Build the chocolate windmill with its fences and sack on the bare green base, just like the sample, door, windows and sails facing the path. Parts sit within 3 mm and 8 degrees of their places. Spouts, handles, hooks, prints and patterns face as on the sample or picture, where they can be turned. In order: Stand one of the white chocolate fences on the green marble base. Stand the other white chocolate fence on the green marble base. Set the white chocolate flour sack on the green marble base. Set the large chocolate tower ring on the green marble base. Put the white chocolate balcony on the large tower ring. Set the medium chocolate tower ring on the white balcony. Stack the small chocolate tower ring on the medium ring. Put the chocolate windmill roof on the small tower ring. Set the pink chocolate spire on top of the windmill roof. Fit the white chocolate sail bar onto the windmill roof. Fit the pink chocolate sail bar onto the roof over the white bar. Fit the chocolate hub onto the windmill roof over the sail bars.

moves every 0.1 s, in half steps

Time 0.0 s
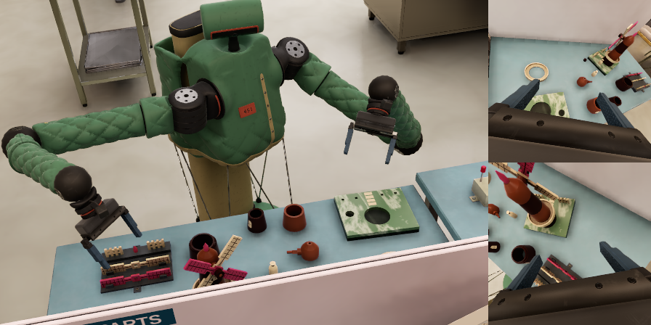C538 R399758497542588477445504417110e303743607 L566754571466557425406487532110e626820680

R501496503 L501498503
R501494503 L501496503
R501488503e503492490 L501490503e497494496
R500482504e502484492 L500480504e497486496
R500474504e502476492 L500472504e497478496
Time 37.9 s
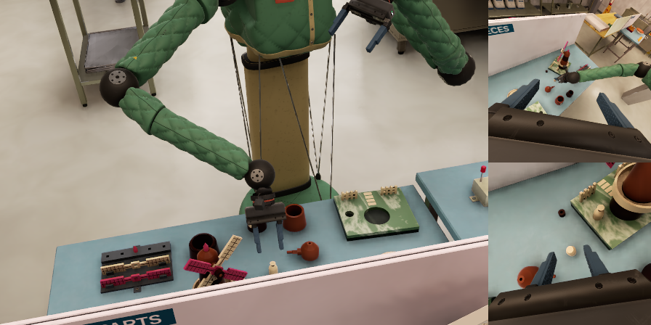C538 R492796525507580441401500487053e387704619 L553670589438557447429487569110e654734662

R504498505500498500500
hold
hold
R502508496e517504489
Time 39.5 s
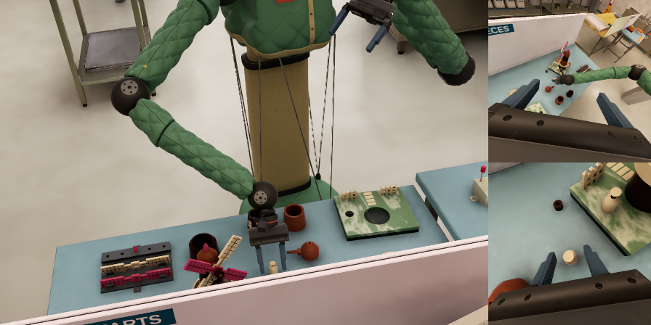C538 R493812520508580441401500487053e394711617 L553670589438557447429487569110e654734662

hold
R501496503
hold
R501496503500500500496
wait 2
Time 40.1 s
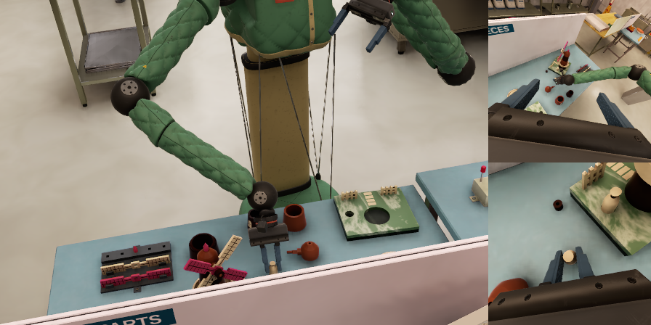C538 R493812520508580441401500487024e394711617 L553670589438557447429487569110e654734662

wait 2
R503486504
R504474505499498502500
R512456511499494502500
R523442520500488500500
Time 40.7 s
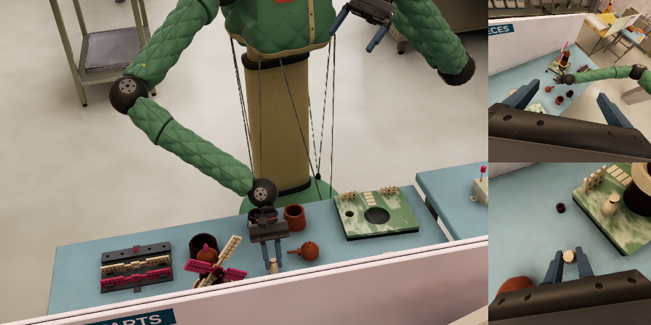C538 R494807520508580441401500486024e393709617 L553670589438557447429487569110e654734662

R543432535501482498500e499470490
R560426549500476500500e503466486
R574434561502474501500e511474483
R583446568502472501500e519486483
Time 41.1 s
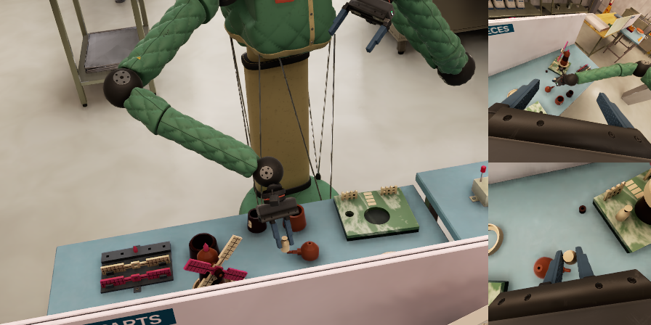C538 R505794530518580443404500471024e391703616 L553670589438557447429487569110e654734662

R589458571500472500500e523494483
R593466576500470500500e529498480
R594478579500470500500e538504477
R596488579501472498500e543508476
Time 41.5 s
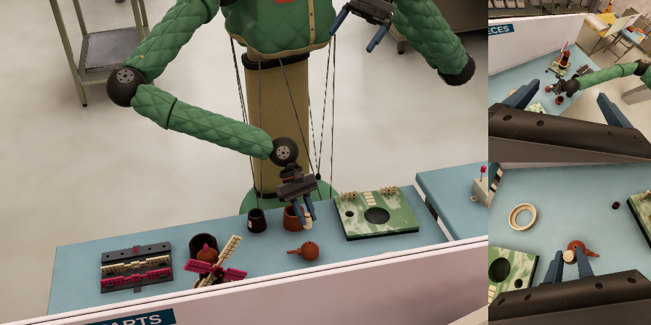C538 R524787545529580448413500451024e395701613 L553670589438557447429487569110e654735662

R594500579501472498500e550514475
R594510579500472500500e556518473
R592522578500472500500e557522474
R586534572500472500500e561528476
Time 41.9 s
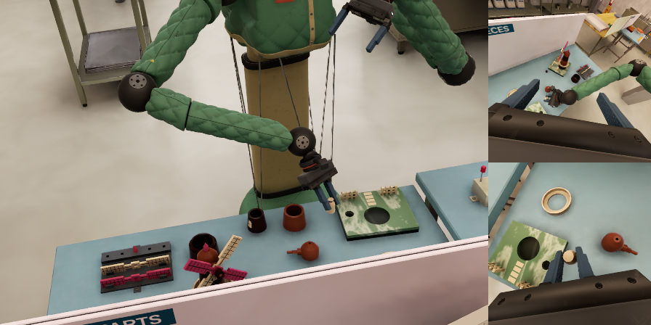C538 R543789561539580455424500435024e404704608 L553670589438557447429487569110e654734662

R576548564500472500500e558534481
R567554557500474500500e556536485
R544548540500482500500e544530490
R527536526500488500500e533522493
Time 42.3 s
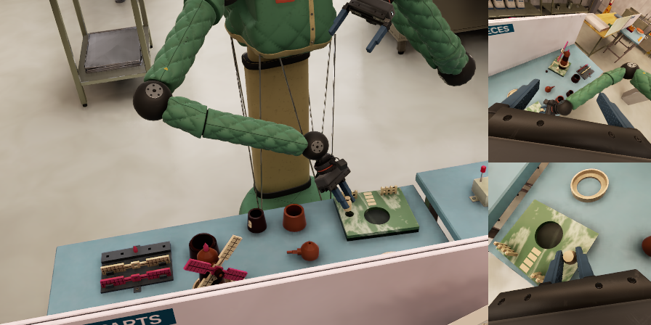C538 R556800572546580462436500423024e414711606 L553670589438557447429487569110e654734662

R513518514
R503504506500498500500
hold
hold
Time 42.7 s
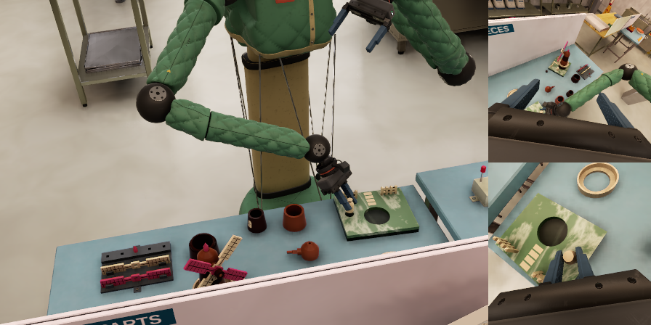C538 R558803573547580464439500421024e415712606 L553670589438557447429487569110e654734662

R502500501
R502504501
R500510500
R500512500
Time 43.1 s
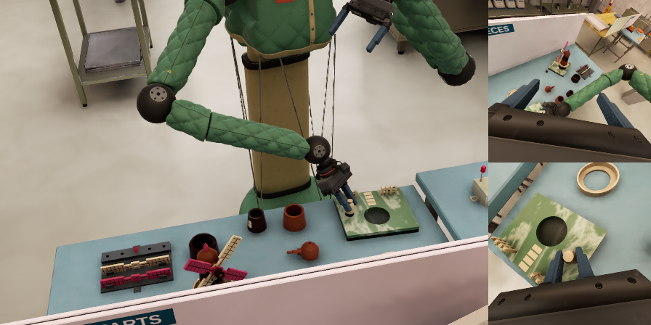C538 R558804573547580464438500421024e415713606 L553670589438557447429487569110e654734662

R502514501
R503514504
R501514503
R501510503
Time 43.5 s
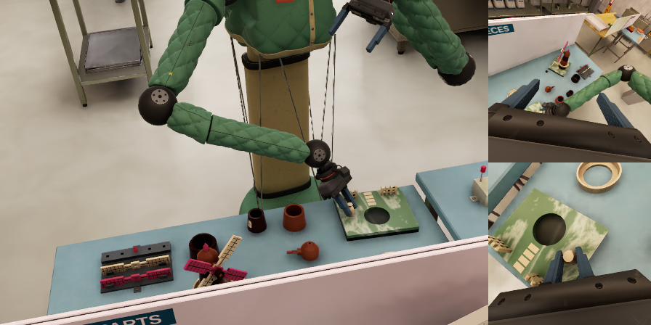C538 R558808573547580464439500421024e416715607 L553670589438557447429487569110e654734662

hold
hold
hold
R499498502500500500518
hold
